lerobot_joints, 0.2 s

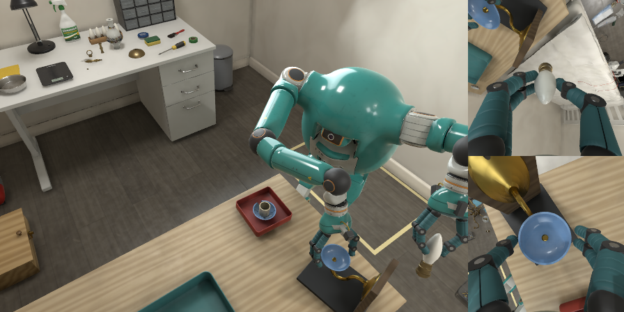R joints 111 15 -54 74 64 -85 116, 554 189 127, 27 33 -90, 77 -63 0, 90, tips 0 -54 145, 12 53 147, -12 53 147. L joints 145 102 -87 115 -88 91 157, 507 369 302, 48 15 -87, -40 91 -7, 25, tips 0 22 146, 12 -20 147, -12 -20 146. Torso joints 372. Base. Camera 1078 207 968, -57 -41 -71, -59 80 1
{"right_j1.pos": 111.0, "right_j2.pos": 15.2, "right_j3.pos": -54.3, "right_j4.pos": 73.7, "right_j5.pos": 64.4, "right_j6.pos": -84.6, "right_j7.pos": 116.3, "right_grip.pos": 72, "right_thumb_x.pos": 0.0, "right_thumb_y.pos": -54.5, "right_thumb_z.pos": 145.2, "right_index_x.pos": 11.5, "right_index_y.pos": 52.7, "right_index_z.pos": 146.8, "right_middle_x.pos": -11.5, "right_middle_y.pos": 52.9, "right_middle_z.pos": 146.6, "left_j1.pos": 144.7, "left_j2.pos": 102.1, "left_j3.pos": -87.4, "left_j4.pos": 115.5, "left_j5.pos": -88.4, "left_j6.pos": 91.0, "left_j7.pos": 157.4, "left_grip.pos": 20, "left_thumb_x.pos": 0.0, "left_thumb_y.pos": 21.9, "left_thumb_z.pos": 145.5, "left_index_x.pos": 11.5, "left_index_y.pos": -20.1, "left_index_z.pos": 146.5, "left_middle_x.pos": -11.5, "left_middle_y.pos": -20.5, "left_middle_z.pos": 146.0, "t1.pos": 371.6, "forward.pos": 0.0, "left.pos": 0.0, "turn_left.pos": 0.0}

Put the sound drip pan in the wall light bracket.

{"right_j1.pos": 112.0, "right_j2.pos": 15.2, "right_j3.pos": -53.7, "right_j4.pos": 73.4, "right_j5.pos": 65.0, "right_j6.pos": -85.5, "right_j7.pos": 116.2, "right_grip.pos": 72, "right_thumb_x.pos": 0.0, "right_thumb_y.pos": -54.1, "right_thumb_z.pos": 145.2, "right_index_x.pos": 11.5, "right_index_y.pos": 53.1, "right_index_z.pos": 146.8, "right_middle_x.pos": -11.5, "right_middle_y.pos": 53.8, "right_middle_z.pos": 146.6, "left_j1.pos": 144.7, "left_j2.pos": 102.1, "left_j3.pos": -87.4, "left_j4.pos": 115.5, "left_j5.pos": -88.4, "left_j6.pos": 91.0, "left_j7.pos": 157.4, "left_grip.pos": 8, "left_thumb_x.pos": 0.0, "left_thumb_y.pos": 5.8, "left_thumb_z.pos": 139.5, "left_index_x.pos": 11.5, "left_index_y.pos": -7.3, "left_index_z.pos": 141.9, "left_middle_x.pos": -11.5, "left_middle_y.pos": -7.6, "left_middle_z.pos": 141.3, "t1.pos": 371.6, "forward.pos": -0.1, "left.pos": -0.1, "turn_left.pos": 0.0}
